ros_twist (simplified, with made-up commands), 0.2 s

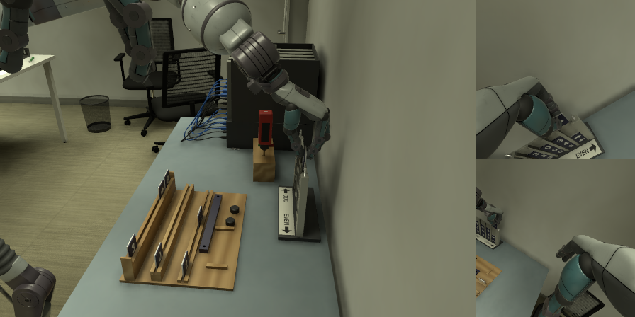R 605 -339 1340, 0 0 -100, 100 0 0, 119, tips 21 -14 152, 30 130 154, 6 130 155. L 902 99 1023, 5 0 -100, -100 1 -5, 0, tips 21 -47 153, 29 -67 155, 6 -68 154. Base. Camera 808 -720 1433, -7 88 -47, 100 8 0

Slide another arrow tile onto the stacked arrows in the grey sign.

right_twist: {linear: {x: 0.000, y: 0.000, z: 0.000}, angular: {x: 0.00, y: 0.00, z: 0.00}}
right_gripper: {position: 0.119}
right_thumb: {thumb_x: 0.000, thumb_y: 0.000, thumb_z: 0.000}
right_index: {index_x: 0.000, index_y: 0.000, index_z: 0.000}
right_middle: {middle_x: 0.000, middle_y: 0.000, middle_z: 0.000}
left_twist: {linear: {x: 0.002, y: 0.005, z: -0.013}, angular: {x: -0.11, y: -0.09, z: 0.07}}
left_gripper: {position: 0.000}
left_thumb: {thumb_x: 0.000, thumb_y: 0.000, thumb_z: 0.000}
left_index: {index_x: 0.000, index_y: 0.000, index_z: 0.000}
left_middle: {middle_x: 0.000, middle_y: 0.000, middle_z: 0.000}
cmd_vel: {linear: {x: 0.000, y: 0.000}, angular: {z: 0.00}}
